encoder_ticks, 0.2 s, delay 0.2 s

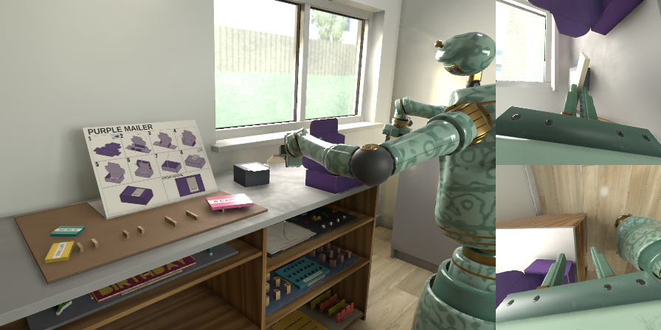R joints 72 75 -55 133 120 -116 4, 412 -317 142, 17 0 -99, -99 0 -17, 47. L joints 67 66 -58 102 112 -33 68, 619 247 187, 64 -67 -38, -26 28 -92, 7. Torso joints 243. Base. Camera -17 1275 440, 61 -76 -23, -78 -62 1
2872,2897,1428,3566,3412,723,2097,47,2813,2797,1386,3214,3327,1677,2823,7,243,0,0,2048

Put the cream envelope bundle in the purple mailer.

2872,2897,1428,3566,3412,723,2097,47,2770,2734,1457,3181,3639,1417,2578,0,243,0,0,2048
